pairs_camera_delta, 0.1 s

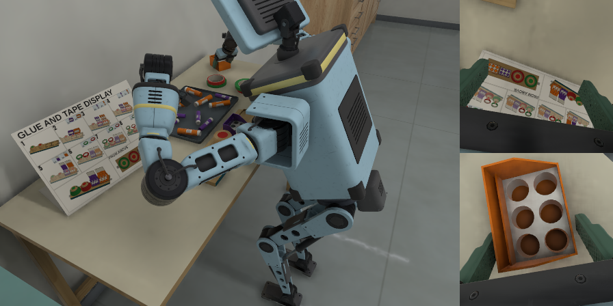R -43 -497 1864, -26 36 90, 85 -35 39, 90. L -218 -77 1020, -15 70 70, -47 57 -67, 110. Base. Camera 833, -3 -77 -64

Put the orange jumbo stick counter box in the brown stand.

R: position x=+0 y=+0 z=+0 rotation rx=-0.1 ry=+0.0 rz=-0.1 grip=-1 | base forward=+0 left=+0 turn_left=+0.0
